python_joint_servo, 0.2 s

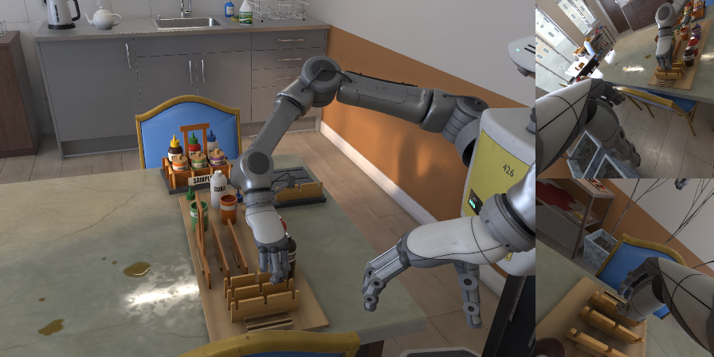R joints 99 39 -111 81 -18 42 99, 604 50 117, -2 6 -100, -19 98 7, 14, tips 16 35 134, 26 66 135, 7 66 135, -11 44 71. L joints 21 86 26 130 104 -93 26, 454 401 350, 0 0 -100, -91 42 0, 104, tips 9 10 133, 25 -112 135, 7 -113 135, -11 -113 131. Torso joints 596. Base. Camera 694 829 763, -8 -88 -47, -100 8 1
right.servo_j([1.734, 0.674, -1.946, 1.407, -0.322, 0.733, 1.722])
right.gripper.move(0.014)
right.move_thumb(0.016, 0.035, 0.134)
right.move_index(0.026, 0.066, 0.135)
right.move_middle(0.007, 0.066, 0.135)
right.move_ring(-0.011, 0.044, 0.071)
left.servo_j([0.368, 1.508, 0.461, 2.266, 1.807, -1.620, 0.445])
left.gripper.move(0.104)
left.move_thumb(0.009, 0.010, 0.133)
left.move_index(0.025, -0.112, 0.135)
left.move_middle(0.007, -0.113, 0.135)
left.move_ring(-0.011, -0.113, 0.131)
torso.move(0.596)
base.move(0.000, 0.000, 0.000)

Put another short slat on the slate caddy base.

right.servo_j([1.697, 0.627, -1.944, 1.369, -0.323, 0.701, 1.704])
right.gripper.move(0.015)
right.move_middle(0.007, 0.065, 0.135)
left.servo_j([0.368, 1.508, 0.463, 2.267, 1.808, -1.620, 0.447])
